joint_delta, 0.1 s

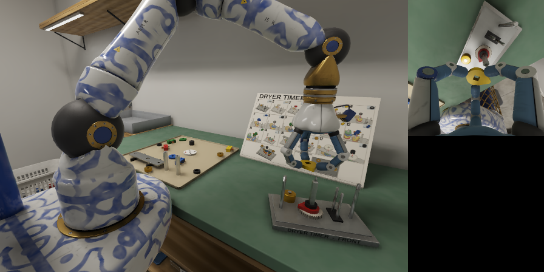R joints 6 33 -56 102 32 61 88, 369 -334 127, 2 -1 -100, -95 -32 -1, 34, tips 0 -25 132, 22 12 132, -22 12 132. Torso joints 523. Base. Camera -95 -360 320, 79 54 -29, 57 -82 0

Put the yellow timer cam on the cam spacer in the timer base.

R523523492483522504544497t500500500i497499499m503499499 B500500500
